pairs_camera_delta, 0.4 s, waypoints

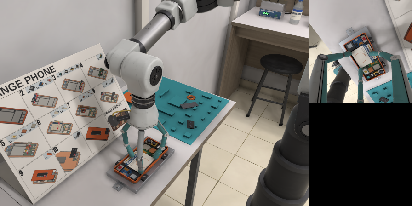R -34 166 800, -3 83 56, 9 -56 82, 66, tips 0 -40 199, 34 20 199, -34 20 199. Base. Camera 626, 3 -83 -56

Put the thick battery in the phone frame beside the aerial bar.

position x=+0 y=-3 z=-2 grip=+8 thumb thumb_x=+0 thumb_y=-3 thumb_z=+0 index index_x=+4 index_y=+2 index_z=+0 middle middle_x=-3 middle_y=+2 middle_z=+0 | base forward=+0 left=+0 turn_left=+0.0
